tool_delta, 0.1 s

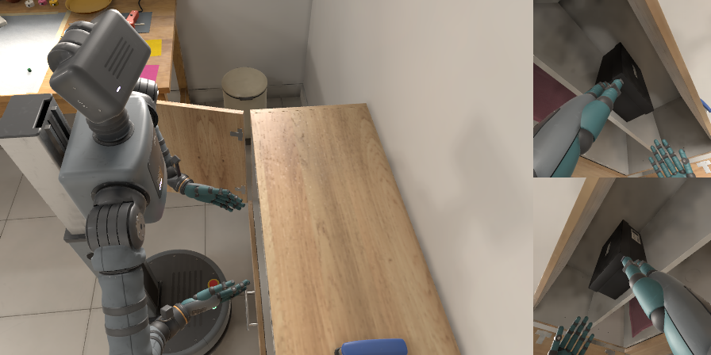R -137 1044 462, 12 3 99, 98 17 -13, 28, tips 55 104 74, 27 143 97, 4 150 106, -18 145 97, -40 124 84. L -156 1044 653, 32 2 -95, -93 -17 -32, 29, tips 56 -104 75, 26 -143 97, 4 -153 102, -18 -145 97, -40 -123 85. Camera 1714, 1 79 61, 100 -1 0

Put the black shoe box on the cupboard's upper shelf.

R499501500500500500501t500500500m500503496r500499500l500501499 L499499501500500500499t500500500i500499499m500500500r500500500l500500500
